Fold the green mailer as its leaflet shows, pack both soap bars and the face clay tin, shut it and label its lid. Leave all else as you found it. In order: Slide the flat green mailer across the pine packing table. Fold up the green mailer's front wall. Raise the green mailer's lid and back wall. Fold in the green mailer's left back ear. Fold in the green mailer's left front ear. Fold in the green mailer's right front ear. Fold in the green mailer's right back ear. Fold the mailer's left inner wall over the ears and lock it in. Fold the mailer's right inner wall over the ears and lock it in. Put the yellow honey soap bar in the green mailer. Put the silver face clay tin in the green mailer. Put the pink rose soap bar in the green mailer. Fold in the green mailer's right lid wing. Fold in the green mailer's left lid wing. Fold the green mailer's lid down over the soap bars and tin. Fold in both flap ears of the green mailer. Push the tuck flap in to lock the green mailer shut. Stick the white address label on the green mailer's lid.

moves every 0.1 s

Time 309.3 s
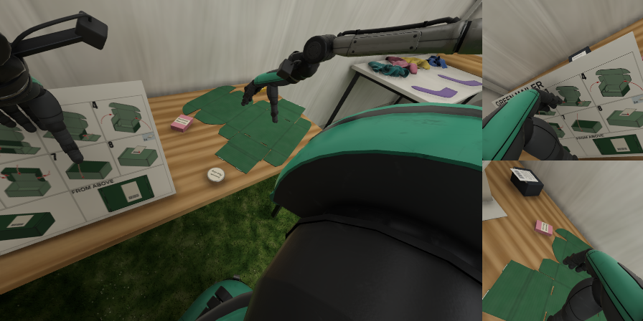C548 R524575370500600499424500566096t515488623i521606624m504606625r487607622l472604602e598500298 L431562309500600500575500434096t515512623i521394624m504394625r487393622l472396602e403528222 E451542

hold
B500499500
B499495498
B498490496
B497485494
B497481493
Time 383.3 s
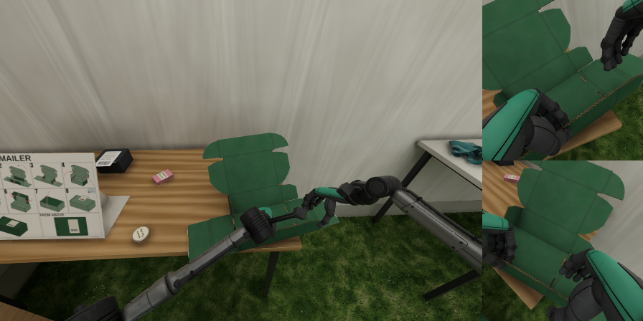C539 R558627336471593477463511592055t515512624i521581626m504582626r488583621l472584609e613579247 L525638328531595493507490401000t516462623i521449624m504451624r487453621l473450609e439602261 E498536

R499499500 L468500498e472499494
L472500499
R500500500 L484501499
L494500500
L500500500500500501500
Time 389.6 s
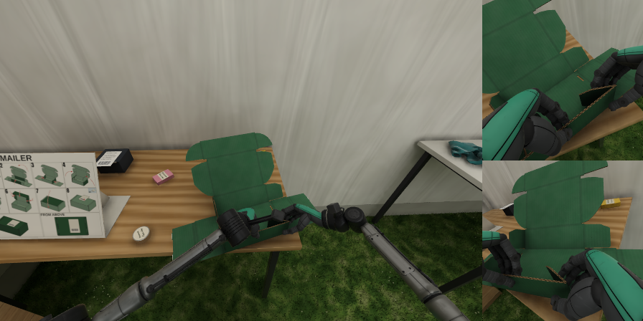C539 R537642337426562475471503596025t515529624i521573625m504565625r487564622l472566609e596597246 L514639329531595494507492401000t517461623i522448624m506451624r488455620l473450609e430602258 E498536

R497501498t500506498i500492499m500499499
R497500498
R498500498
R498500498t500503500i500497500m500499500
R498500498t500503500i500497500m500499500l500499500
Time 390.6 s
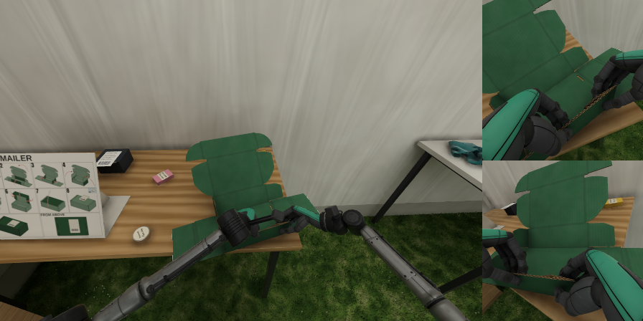C539 R535642334426562476471503596006t516541622i521562624m504562625r487561622l472562609e597596244 L514639329531595494507492401000t517461623i522448624m506451624r488455620l473450609e430602258 E498536

R500501501t499482503i500511501m500510501r500511500l500512501
Rt499475503i500517501m500512501r501515500l498517500
Rt499479501i500515500m500514500r501511500l500515499
Ri500510500r500510499l501509499
Rt500495500i500506500
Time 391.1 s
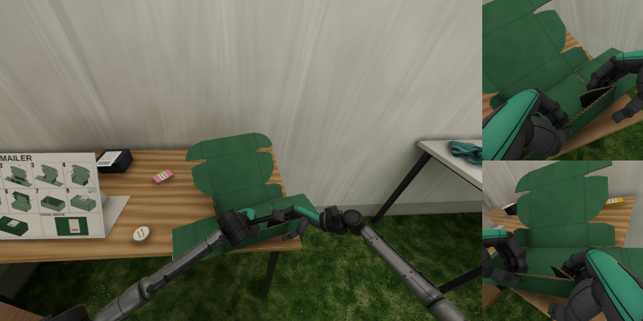C539 R535642335426562475471503596050t515515624i521582625m504579625r488578622l472582609e597596244 L514639329531595494507492401000t517461623i522448624m506451624r488455620l473450609e430602258 E498536

hold
Rr500501500
R502501502i501499500
R503501503i501498500
R503500504i500497500
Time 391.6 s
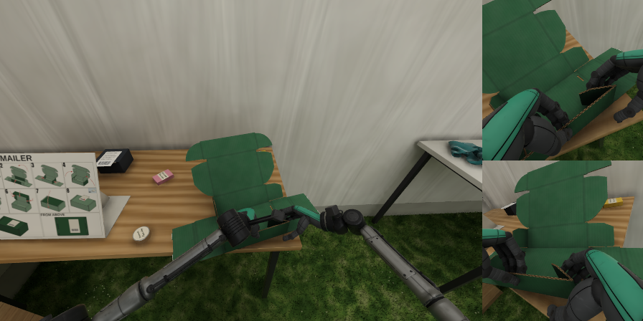C539 R536642335426562475471503596053t515514625i522583625m504580625r487581621l473582609e597596244 L514639329531595494507492401000t517461623i522448624m506451624r488455620l473450609e430602258 E498536

R504500505i500497500
R504500505i500497500
R504500505i500497500
R503500505
R504501505i500497500
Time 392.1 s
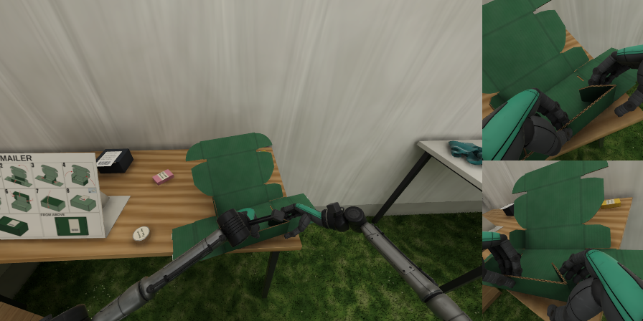C539 R537642337426562475471503596051t515514625i521580625m504580625r487581621l473582609e596596246 L514639329531595494507492401000t517461623i522448624m506451624r488455620l473450609e430602258 E498536

R506501504
R509499505500500499500i499498500
R518496507501500496500
R527493510502500493500t500498500i500503500m500503500r500502500l500503500
R532491513502501492500t500492500i500509500m500509500r500508500l500508500
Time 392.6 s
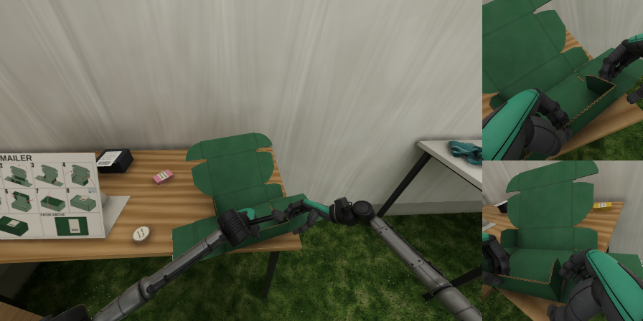C539 R546640341430567477471503596053t515513625i521580625m504581625r487582621l473585609e599594248 L514639329531595494507492401000t517461623i522448624m506451624r488455620l473450609e430602258 E498536

R530492518502503493500t500488500i500513500m500512500r500512500l500510498
R522496530501507495500i500510500l500507498
R512499543500511498500m500505500l500504499
R506501551500513500500
R504502554501514500500
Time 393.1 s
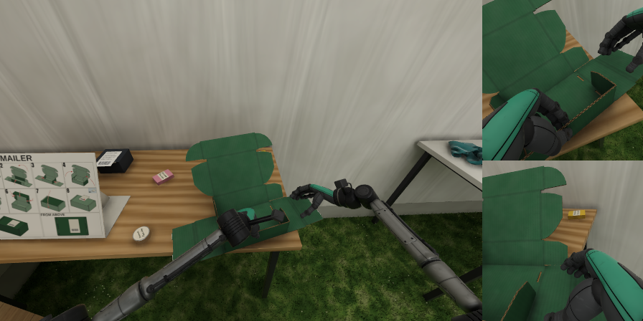C539 R555639360431571489487503599076t515501625i521592626m504592625r487593621l472594607e597592258 L514639329531595494507492401000t517461623i522448624m506451624r488455620l473450609e430602258 E498536

R503502555501515500500
R503503555500516501500
R503503555500516501500
R503502554500515500500
R503501547501513500500
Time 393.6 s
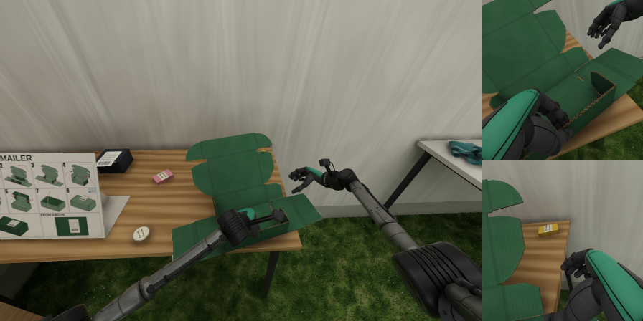C539 R557640389429570507513503599076t515501625i521592626m504593625r487593621l472594607e583586279 L514639329531595494507492401000t517461623i522448624m506451624r488455620l473450609e430602258 E498536

R503501539501511500500
R501502526500508500500
R499502513
hold
hold
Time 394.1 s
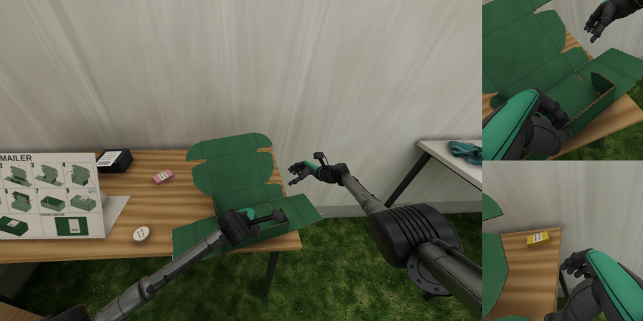C539 R557640397429569514522503597076t515501625i521592626m504593625r487593621l472594607e573575291 L514639329531595494507492401000t517461623i522448624m506451624r488455620l473450609e430602258 E498536

hold
R500501501 L500511497
R497501501 L498511496 B501499498
R494501499 L495511495499499501500 B503497496
R490501498500499500500 L492511494499498501500 B505496495
R488502498500498500500 L490511492498498501500 B506495494
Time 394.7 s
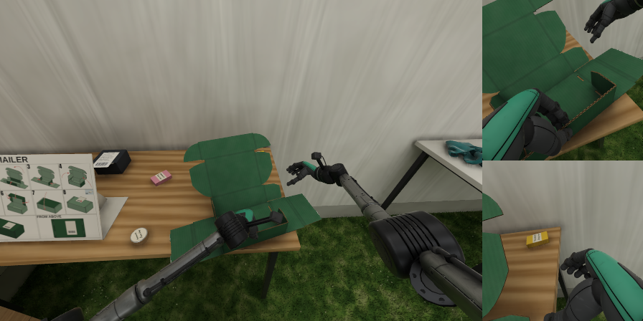C539 R555640397430570514522503598076t515501625i521592626m504593625r487593621l472594607e574578289 L512639328531595495508492401000t517461623i522448624m506451624r488455620l473450609e429602257 E498536

R484501498500498500500 L487511491498498500500 B507494492
R481501496500498500500 L485511490498498501500 B509493490
R479501494500498500500 L483511488498498501500 B510492488
R476501494500498500500 L482511487498497501500 B511491487
R475501493500497500500e502509492 L481511486498497501500 B511490487
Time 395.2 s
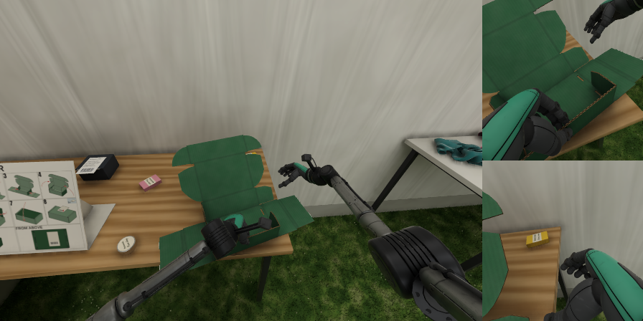C539 R544640394429570511518503598076t515501625i521592626m504593625r487593621l472594607e574584284 L504639323532595496512492401000t517461623i522448624m506451624r488455620l473450609e422602251 E498536

R474500493500497500500e501507493 L480511485498497501500 B512490487
R474501492500497500500e500507494 L479511485498497501500 B512489486
R472501492500497501500e498508494 L479511484498497501500 B513489485
R473501491499497501500e497507494 L479511484498497501500 B513489485
R473500491500497500500 L480511484498497501500 B513490485
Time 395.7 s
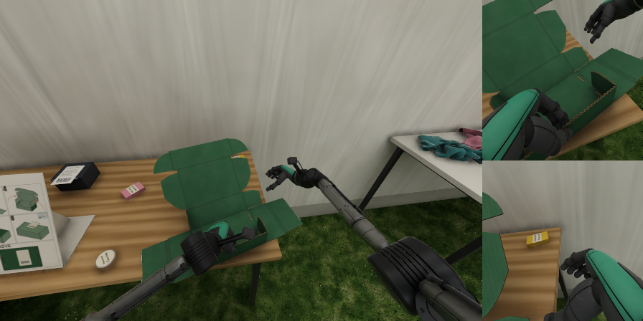C539 R530640389429570507513503599076t515501625i521592626m504593625r487593621l472594607e573588281 L494639316532595498517492402000t517461623i522448624m506451624r488455620l473450609e412600244 E498536

R474500491500497500500 L481511484498497501500 B512490486
R476501491500497500500 L482511484498497501500 B511490487
R478501492500497500500 L483511485498497501500e484493488 B510491488
R480501492 L485511486 B510492489
R482501493499498500500 L487511488498498500500 B509493490
